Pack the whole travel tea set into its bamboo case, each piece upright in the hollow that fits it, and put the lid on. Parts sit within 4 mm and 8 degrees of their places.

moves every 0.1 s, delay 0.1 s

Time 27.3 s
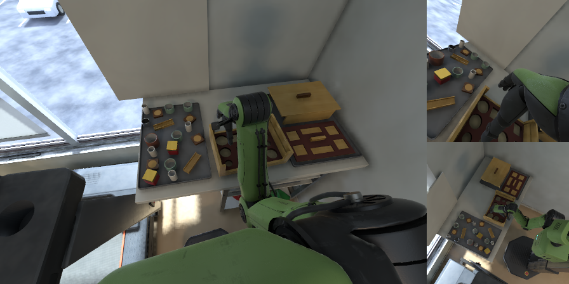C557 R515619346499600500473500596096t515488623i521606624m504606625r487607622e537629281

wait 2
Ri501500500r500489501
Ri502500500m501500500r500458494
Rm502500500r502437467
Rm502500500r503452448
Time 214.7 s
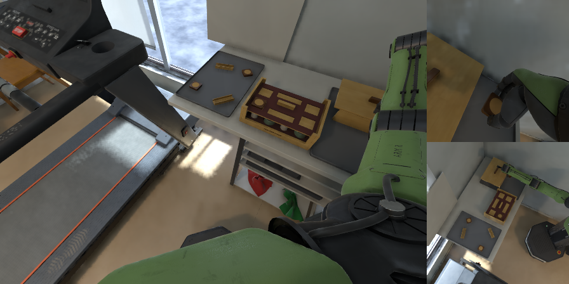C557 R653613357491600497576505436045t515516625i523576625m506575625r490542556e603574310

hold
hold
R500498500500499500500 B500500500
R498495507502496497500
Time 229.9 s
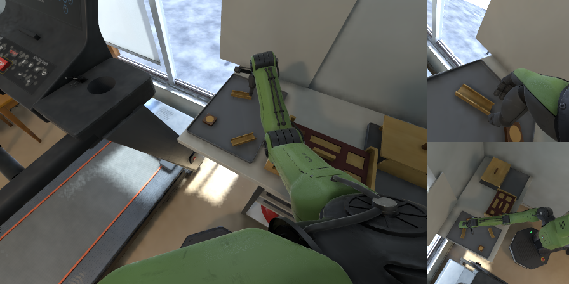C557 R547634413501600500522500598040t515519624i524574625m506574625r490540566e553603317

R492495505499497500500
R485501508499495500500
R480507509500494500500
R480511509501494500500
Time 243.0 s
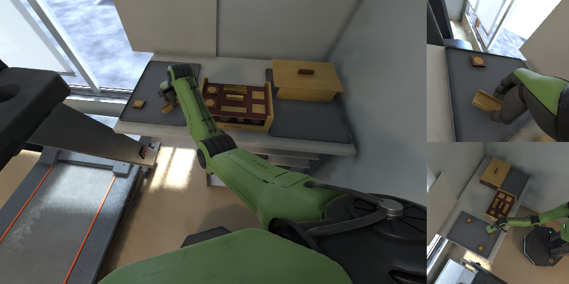C557 R459636391499600499438500578026t515526624i524566625m507567625r490542556e508600309

R499500500 B500500545
R498501500 B500500549
B500500540
B500500522
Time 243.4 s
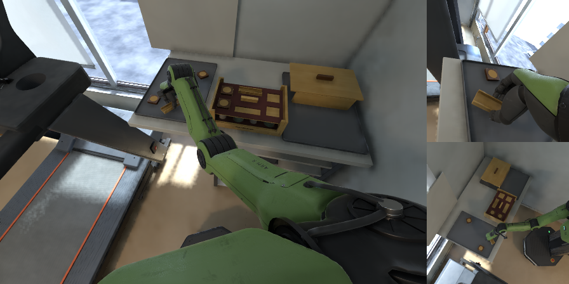C557 R459636391499600499438500578026t515526624i524566625m507567625r490542556e508600309

R502499500
R502499500
hold
hold
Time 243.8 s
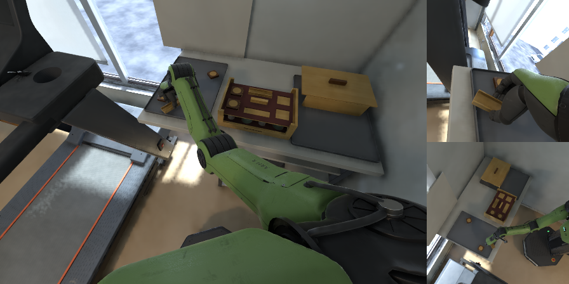C557 R459636391499600500438500578026t515526624i524566625m507567625r490542556e508600309

hold
R500489500
R501477500t502513497r499501500
R503466500501500501500
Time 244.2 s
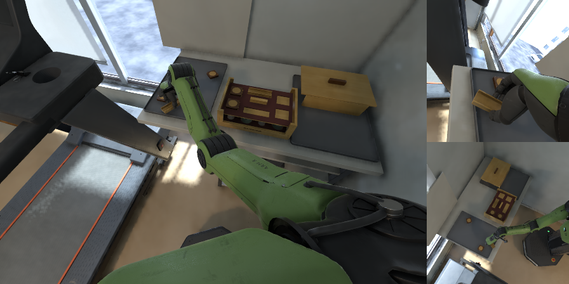C557 R459635391499600499438500578026t515526624i524566625m507567625r490542556e508600309

R507463498501501501500
R520467497500504500500
R535476496499507499500
R550487493498511499500
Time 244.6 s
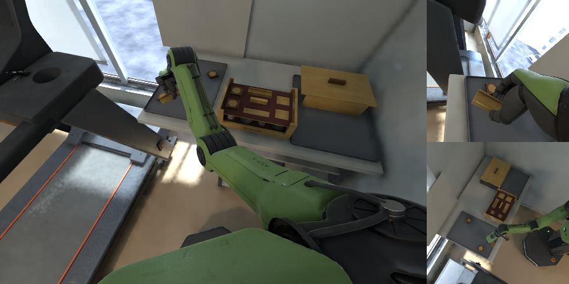C557 R463621391498600501440498580026t516526624i524566625m507567625r489543556e508599311

R559492491498514499500
R564496489499517499500
R564498489500519500500
R564499488500520500500
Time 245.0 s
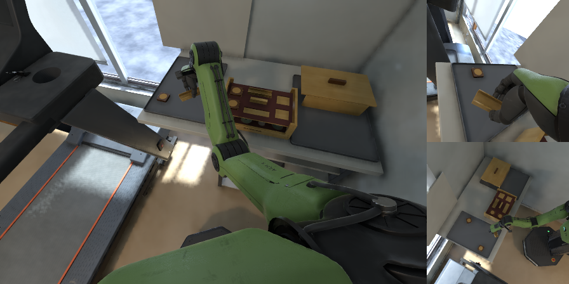C557 R486616387499600499456500590026t516526624i524566625m507567625r489543556e519607309

R565499487499521499500
R566498486499523499500
R565498486499525500500
R565499486500526500500
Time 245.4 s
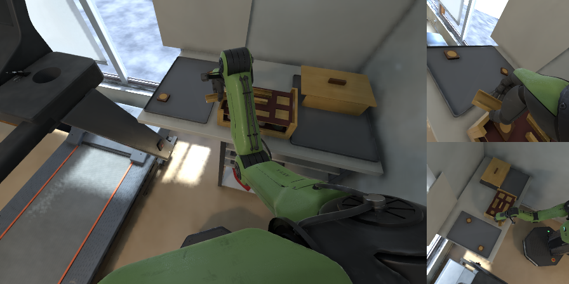C557 R512615382499600499485500599026t516526624i524566625m507567625r489543556e536614306

R564502487500526499500
R557507489500522498500
R547513491500518498500
R531520494500512498500
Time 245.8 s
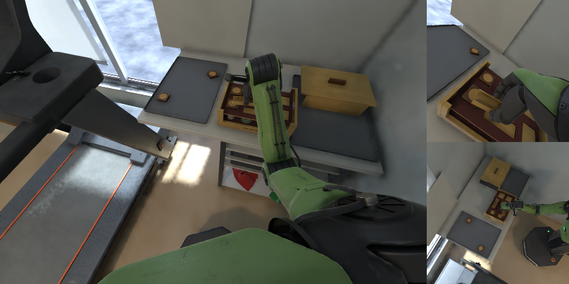C557 R538616377499600500521500598026t516526624i524566625m507567625r489543556e555617303

R517522497500507499500
R508515499
R503506500500501500500
hold
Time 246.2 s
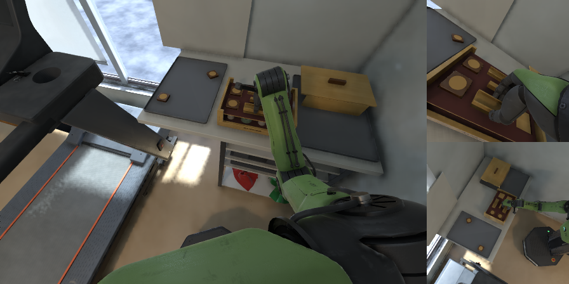C557 R547624375500600500532500595026t516526624i524566625m507567625r489543556e563619297

hold
hold
R500500498500498499500
R500501497500497498500
R500502498
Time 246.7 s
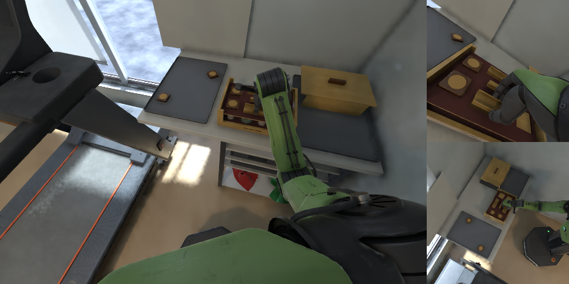C557 R547624375501600500532499595026t516526624i524566625m507567625r489543556e563619297

R500502500
R500504501
R500505502
R499504501
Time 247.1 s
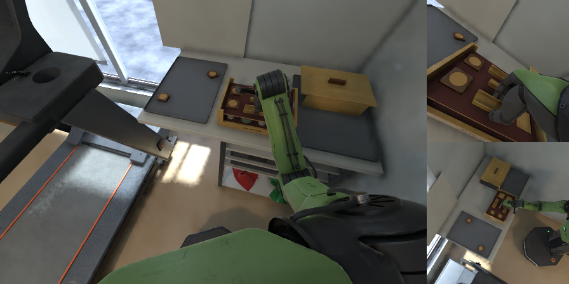C557 R547626375502600500530499595026t516526624i524566625m507567625r489543556e564620296

R497502501500500501500m499495499
R498502500
hold
hold
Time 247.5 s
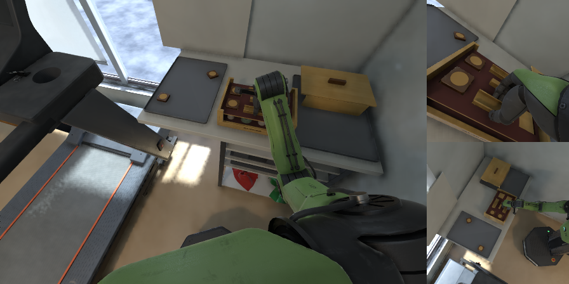C557 R547627375501600500530499595026t516526624i524566625m506567625r489543556e563620296

Rt500507498i500497499m500498499
R500501500500499499500t500499500i500499500m500499500
Rt500498500i500501500m500501500
R500499500500501500500t500497500i500503500m500503500
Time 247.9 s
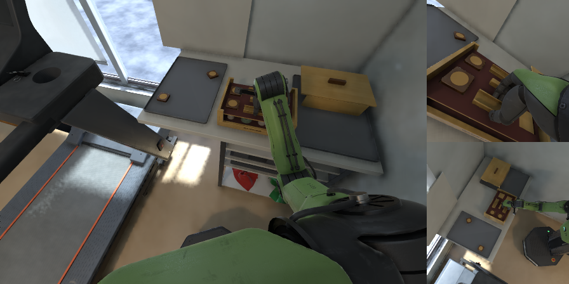C557 R547627375501600501530499595027t516525624i524567625m506568625r489543556e563620295

R503490501500503501500
R509481502501506500500t500498500
R521479505500510499500i500502500r500498504
R532482508499515499500t500497500i500505500m500504500r501497506
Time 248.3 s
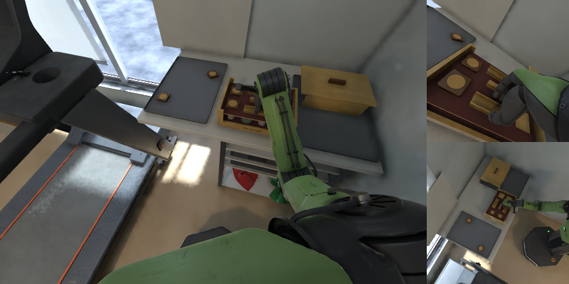C557 R547624375501600500532499595032t516523624i524569625m506570625r489543556e564619298

R536487510500516499500t500489500i500513500m500512500r501498507
R533491509500515500500t500488500i500512500m500512500r500499505
R520496505500509500500r500500504
hold
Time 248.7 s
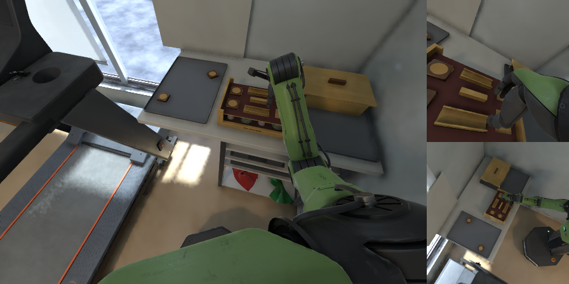C557 R561617379502600500553499585052t515514624i524581625m506581626r490540564e571612303

R501499500
hold
R501499500500500500500
hold
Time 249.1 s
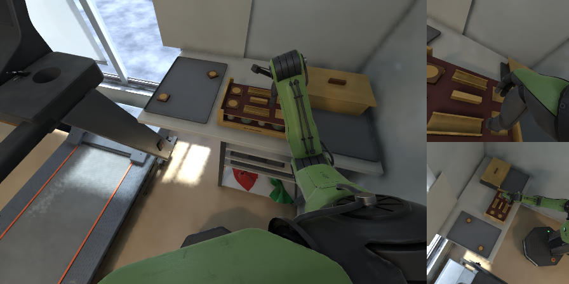C557 R563617380502600500555499583059t516510624i524583625m506584626r490540566e572612303

B500500502
B500500510
B500500521
R499500500 B500500532
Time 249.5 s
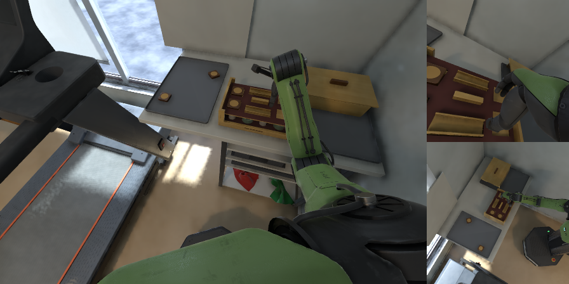C557 R563617380502600500555499583059t515510624i524583625m506584626r490540566e573612303

B500500542
R499500500 B500500551
R499500500 B500500559
B500500566
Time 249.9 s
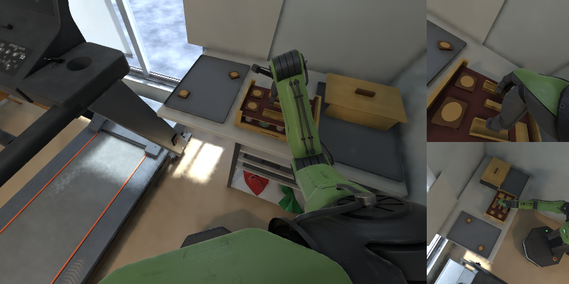C557 R563617380502600500555499583059t515510624i524583625m506584626r490540566e574612302

R499500500 B500500572
R499500500 B500500577
B500500581
B500500582
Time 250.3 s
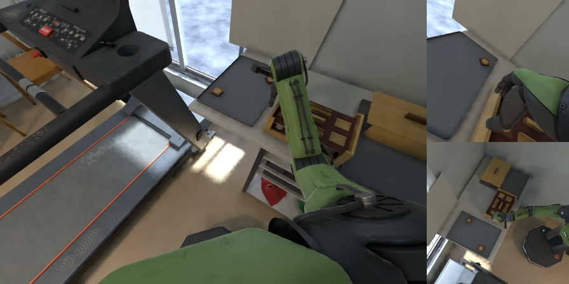C557 R563617380501600500555499583059t515510624i524583625m506584626r490540566e574612302

B500500583
B499500582
B499500580
B500500575
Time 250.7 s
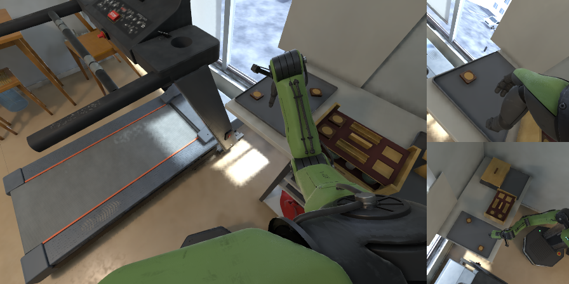C557 R563617380501600500555499583059t516510624i524583625m506584626r490540566e574612302

B500500570
B500500563
B500500556
B500500547
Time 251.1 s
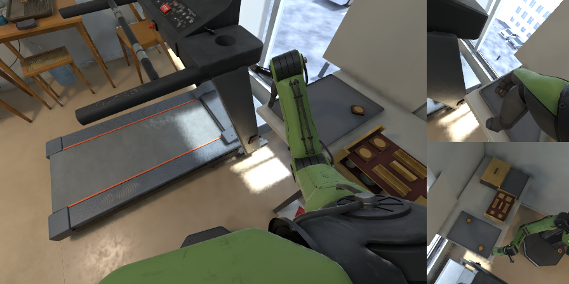C557 R563617380502600500555499583059t516510624i524583625m506584626r490540566e574612302

R500500500 B500500536
B500500526
B500500516
R501500499
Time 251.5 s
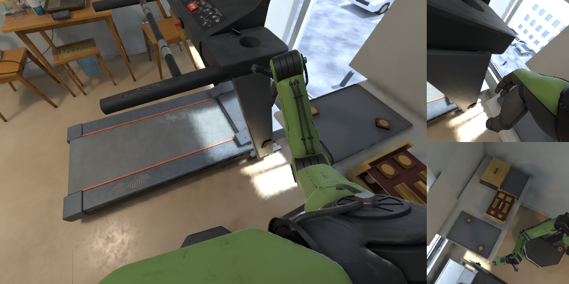C557 R563617380502600500555499583059t516510624i524583625m506584626r490540566e573612303

hold
hold
hold
hold
R507498501500503500500
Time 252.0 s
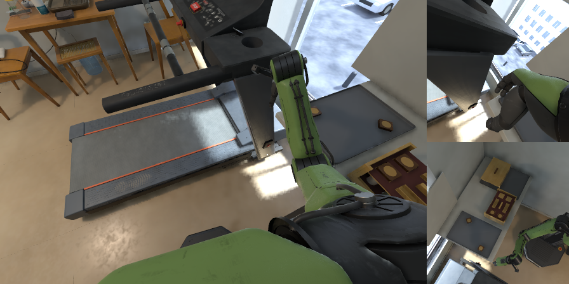C557 R564617380502600500555499583059t516510624i524583625m506584626r490540566e572612303

R516499503500506499500
R528506506499510499500
R538514508499514499500
R546520511499517499500
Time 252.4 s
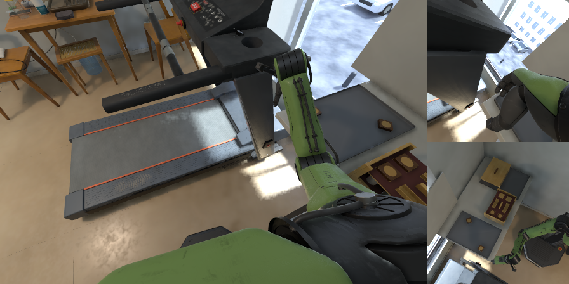C557 R570618381503600499562499579059t516510624i524583625m506584626r490540566e575610304

R552524513500518500500
R555525513501518500500
R555525511501517500500
R555524509501515500500
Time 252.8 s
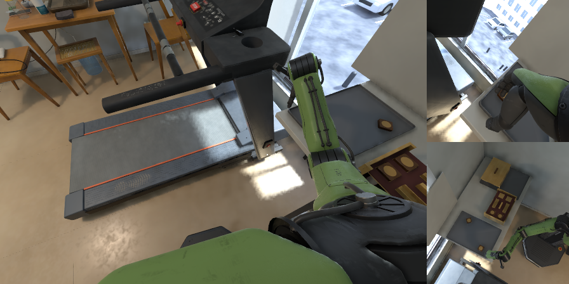C557 R590627387502600498580500561059t516510624i524583625m506584626r490540566e582606304

R551522508501513500500
R542518506502509500500
R531513504502506499500
R516507501
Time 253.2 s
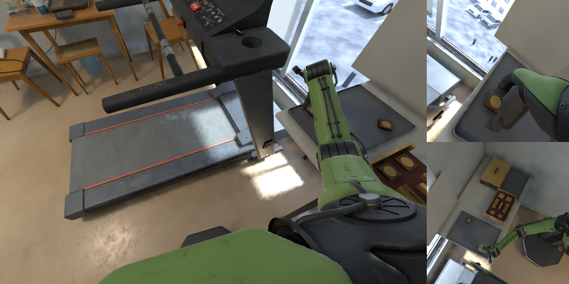C557 R611636391501600498590500544059t516510624i524583625m506584626r490540566e586600306

hold
hold
R500499500500500500500
R500500500
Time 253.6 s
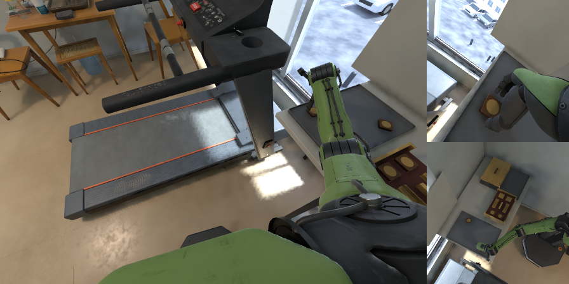C557 R615638391502600499591499542059t516510624i524583625m506584626r490540566e587600306

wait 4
R499499500
hold
hold
hold
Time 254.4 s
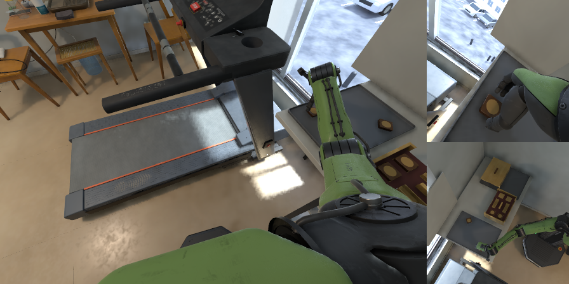C557 R615638391502600499591499542059t516510624i524583625m506584626r490540566e587600307

R503503500500501500500
R507507501
R506510501
R502510500t499505500i500496500m500496500
R500510499500499500500t499506500i500495500m500495500
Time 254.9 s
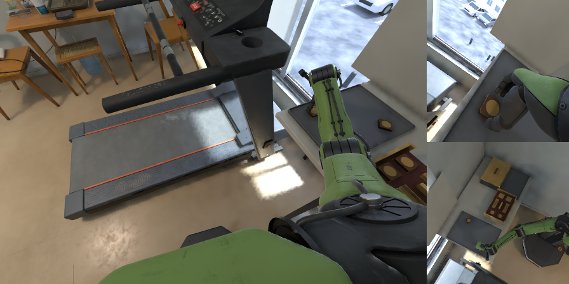C557 R617641391501600499591499542059t516510624i524583625m506584626r490540566e587599307

R500509500t500506500i500495500m500495500
R500506500t500504500i500495500m500495500
R499503500t500499500i500498500m500495500
Ri499500500m500499500
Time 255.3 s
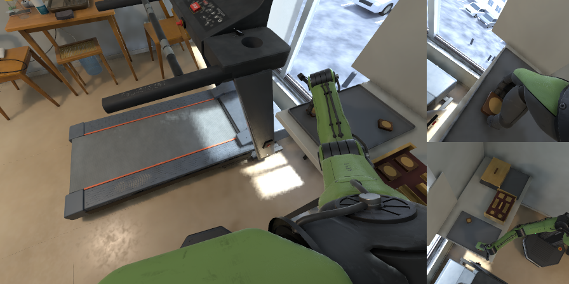C557 R617644391501600499590499543048t515515624i524578625m506578626r490540566e587600306

Rt501506499i499498499m500498499r500500499
Rt501513498i499495499m500496498r500500497
Rt501516498i500493499m500494498
R499497500r500500497
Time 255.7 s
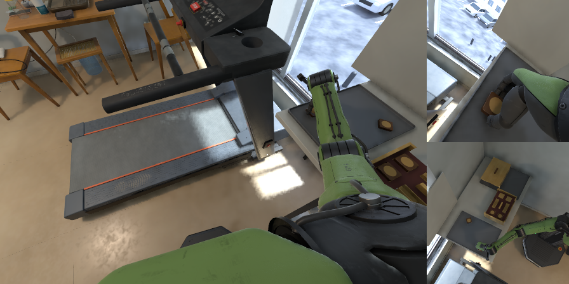C557 R617644391501600499590499543046t515516624i523577625m506577625r490540564e587600306

R496486500i499492499m500493498r500500497
R490473499500500499500
R473464497500497499500m500493499r500500497
R457463494499493500500
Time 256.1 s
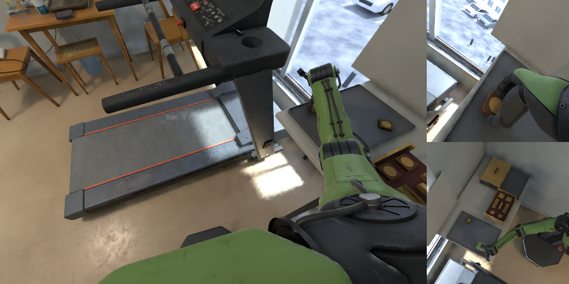C557 R614637391502600499590498543045t515516624i523577625m506576625r490540561e587600306

R444466491499488500500r500501497
R438470489499485501500
R435473487499482501500
R437474487500480501500r500501499
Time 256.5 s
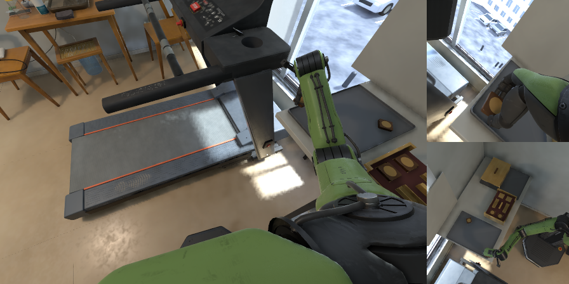C557 R591623387502600499581499558045t515516624i523577625m506576625r490541557e584604305

R445478489500481501500
R457483491500485501500
R475491496500491501500r500501499
R490497499
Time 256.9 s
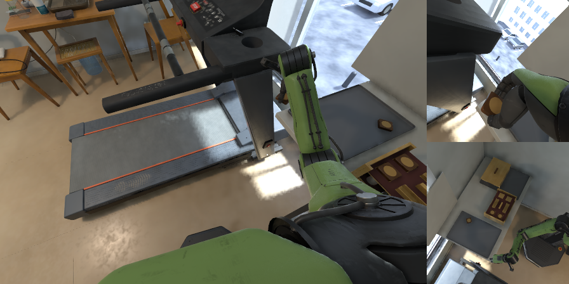C557 R571615382502600500565499576045t515516624i523577625m506576625r490542556e577608305

hold
hold
hold
hold
B500500496
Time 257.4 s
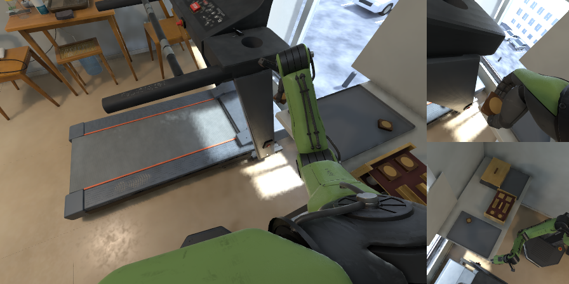C557 R570615382501600500564499577045t515516624i523577625m506576625r490543556e575609305

B500500483
B500500464
B500500447
R502500499 B500500438
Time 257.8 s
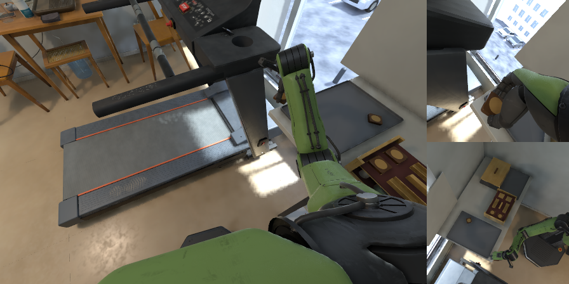C557 R570615382501600500564499577045t515516624i523577625m506576625r490543556e574609306

B500500438
B500500445
B500500459
B500500478
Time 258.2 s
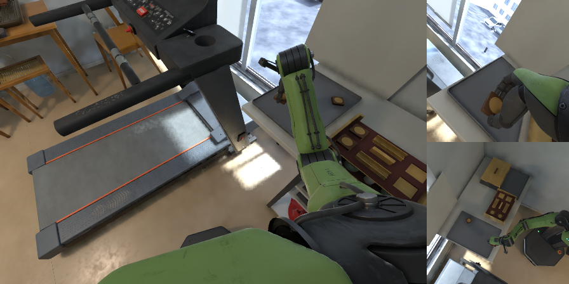C557 R570615382501600500564499577045t515516624i523577625m506576625r490543556e574609306

R499499500 B501500492
R498499501 B502500494
B504500485
B506500475
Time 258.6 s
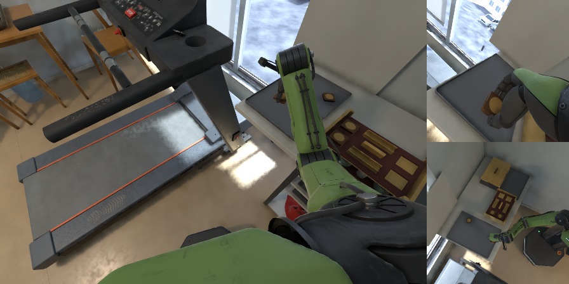C557 R570615382501600500564499577045t515516624i523577625m506576625r490543556e575609306

R502500499 B508500467
B510500460
B512500453
R500500500 B514499445
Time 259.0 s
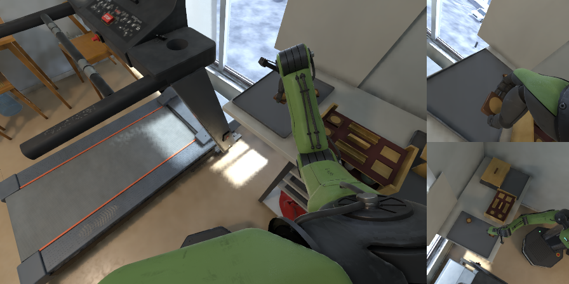C557 R570615382501600500564499577045t515516624i523577625m506576625r490543556e574609306

B515499439
B517499434
R501500500500500500500 B518499430
B519499424
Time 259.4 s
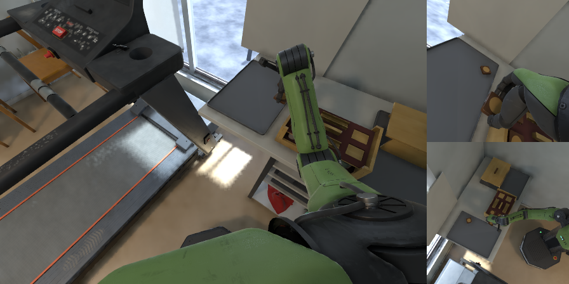C557 R570615382501600500564499577045t515516624i523577625m506576625r490543556e573609306

B520499420
B521498418
R500500499 B522498415
B522498414
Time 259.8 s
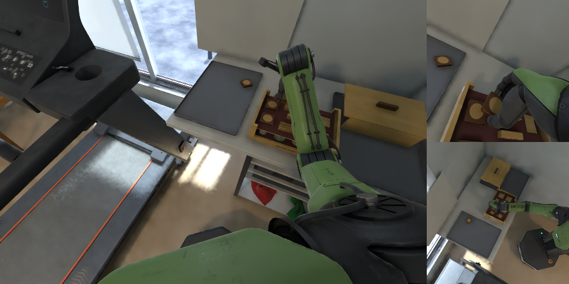C557 R570615382501600500564499577045t515516624i523577625m506576625r490543556e575609305

B522498413
B522498413
B521498415
Rt500514498i500493499 B521498417
